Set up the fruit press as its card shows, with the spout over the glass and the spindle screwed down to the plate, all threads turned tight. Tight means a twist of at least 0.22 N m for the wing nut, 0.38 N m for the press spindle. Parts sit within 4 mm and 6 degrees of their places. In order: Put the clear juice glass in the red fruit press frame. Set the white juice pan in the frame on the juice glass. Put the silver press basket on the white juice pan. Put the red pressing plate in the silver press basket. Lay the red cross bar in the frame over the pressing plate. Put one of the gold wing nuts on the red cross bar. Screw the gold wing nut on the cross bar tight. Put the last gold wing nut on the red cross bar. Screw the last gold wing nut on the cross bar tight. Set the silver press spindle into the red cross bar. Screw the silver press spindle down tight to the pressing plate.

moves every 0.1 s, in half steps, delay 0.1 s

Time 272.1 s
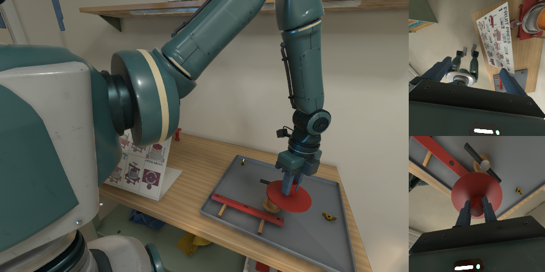C527 R555594356501600501589498545026e520473350 L380495396500600501581499559110e368465326

B556534500
R502498499 B554532500
B550530500
B544526500
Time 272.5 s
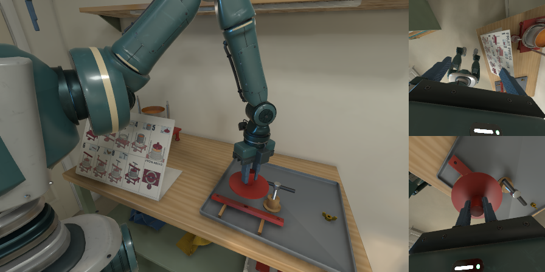C527 R530594366502600501589498545026e496473361 L354495407501600501581499559110e343465336

B536522500
B527516500
B517510500
hold
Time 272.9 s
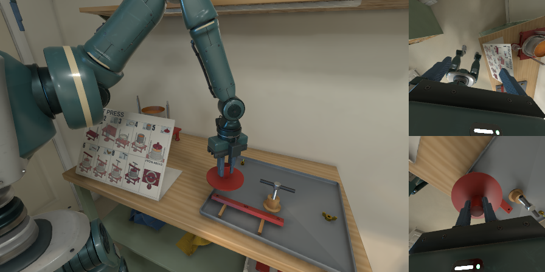C527 R517593372502600501589498545026e482473366 L341496412501600501581499559110e330465342

hold
hold
hold
hold
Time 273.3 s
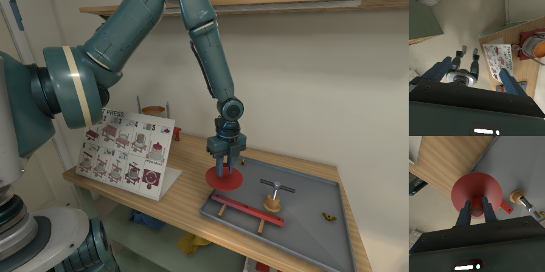C527 R518594372501600501589498545026e483473366 L342495412500600501581499559110e330465342

hold
hold
hold
R496492522
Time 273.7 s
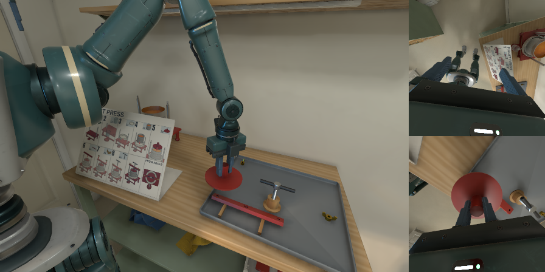C527 R517594372502600501589498545026e482473366 L341495412500600501581499559110e330465342

R491486550
R481482579
R473480599500498500500
R464476607
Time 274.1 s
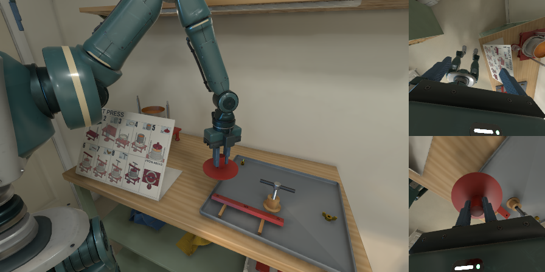C527 R514591387502600501589498546026e478470377 L341495412500600501581499559110e330465342

R456474605
R448474604
R445476596
R452482572
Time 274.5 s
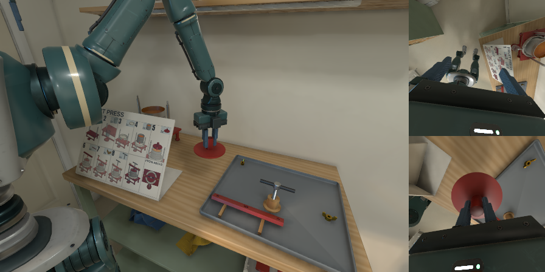C527 R503586409501600501588498547026e469467390 L341495412500600501581499559110e330465342

R462486548503498501500e469492526
R469486536501498502500e479494515
R471488535e506496481
R467488540e528500456
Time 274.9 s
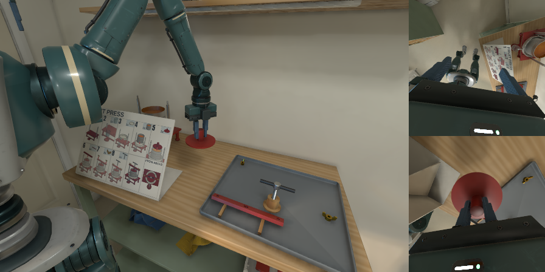C527 R495584418501600500588499547026e465466392 L341495412500600501581499559110e330465342

R449482557e528502459
R429478570502500499500e506500488
R413478575e487498514
R406480572e477496526
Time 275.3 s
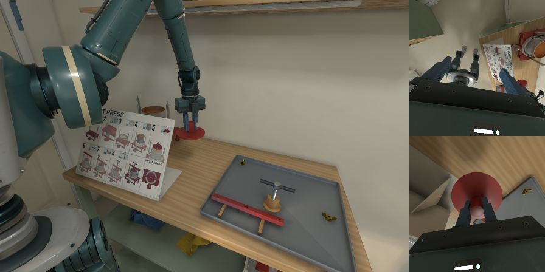C527 R481580432501600501588498548026e467466389 L341495412500600501581499559110e330465342

R404480566501498502500e474498530
R402482562e480502528
R398482560e497512527
R399482562501500502500e510522529
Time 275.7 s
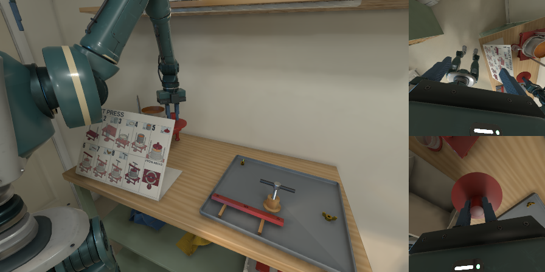C527 R460577445501600501587499549026e463466395 L341495412500600501581499559110e330465342

R402482565e521534537
R404484569501498502500e525548546
R410486577e506550559
R418490586
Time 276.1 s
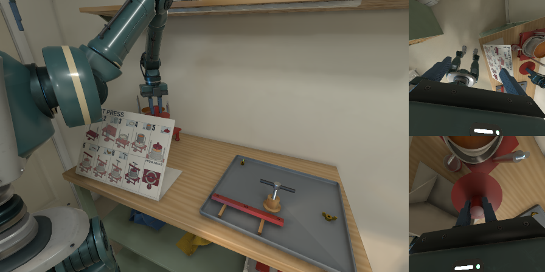C527 R440574460500600501587499550026e466475405 L341495412500600501581499559110e330465342

R429496595
R444498602
R470498605503498501500
R494498601
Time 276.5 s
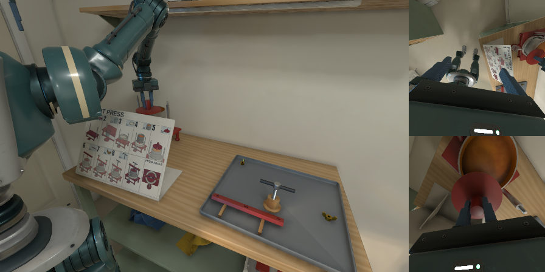C527 R428574481500600501586500550026e457484420 L341495412500600501581499559110e330465342

R508498579
R510498554
R507496527
hold
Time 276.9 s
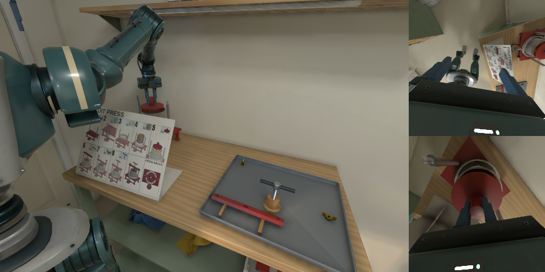C527 R429575493499600501586500551026e453490427 L341495412500600501581499559110e330465342

hold
hold
R503508501
R503518501
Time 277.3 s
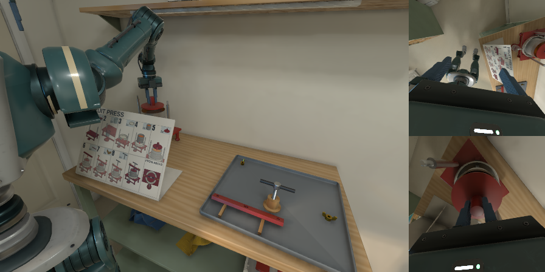C527 R429575493499600502586500551026e453491427 L341495412501600501581499559110e330465342

R502522499
R498518501
R498518501
R499522498
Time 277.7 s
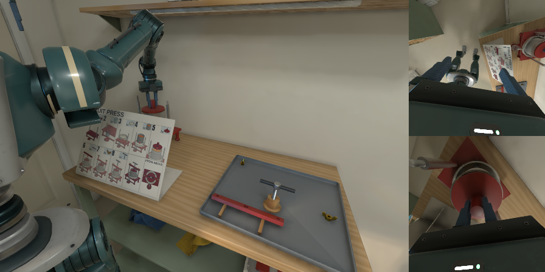C527 R430580494499600501586500551026e452493428 L341495412501600501581499559110e330465342

R499522498
R500520500
R500510500
R500502500
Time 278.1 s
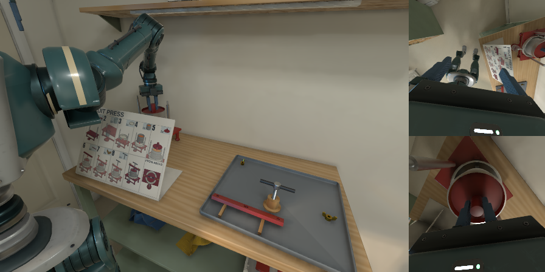C527 R430585493499600501586500551026e452495429 L341495412501600501581499559110e330465342

hold
hold
R500500500500500500518
hold
hold
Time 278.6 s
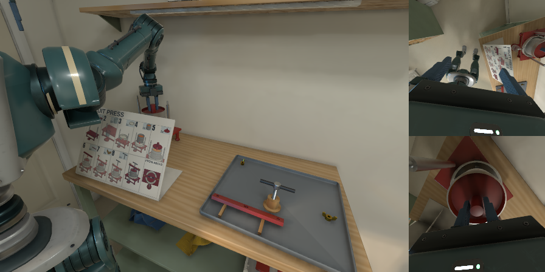C527 R429585494499600501586500551039e452495430 L341495412501600501581499559110e330465342

hold
R502496499
R504476495499502498500
R508450490499506498494
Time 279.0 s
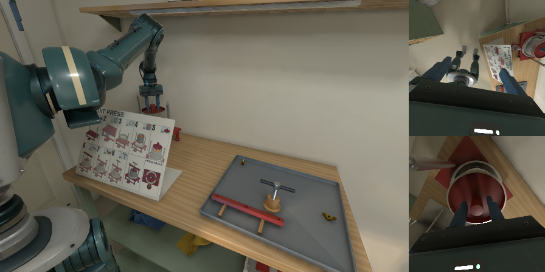C527 R430583493500600501586500550044e452494429 L341495412501600501581499559110e330465342

R522422475502516499500
R539410458502526496500
R556420437501538494500e534430430
R569440424500546493500e544440423
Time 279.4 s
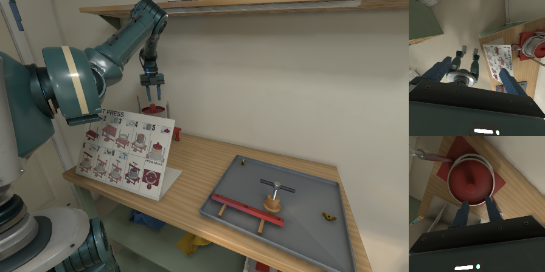C527 R438566485502600502594497534038e459482418 L341495412501600501581499559110e330465342

R578476415500552493500e553460425
R581508410500556490500e559480430
R581532410499556491500e546484439
R577544411499556491500e540492448
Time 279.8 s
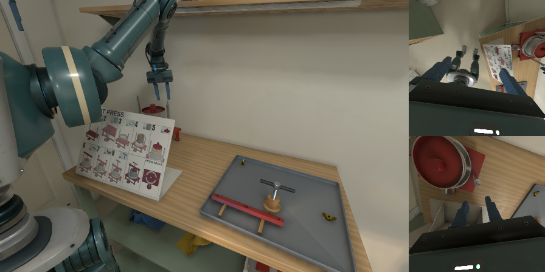C527 R455565467509600501600491495038e470476403 L341495412501600501581499559110e330465342

R577548411496554491500e525492456
R577548411496554491500e523496460
R578548412496554491500e523496462
R577548411495554493500
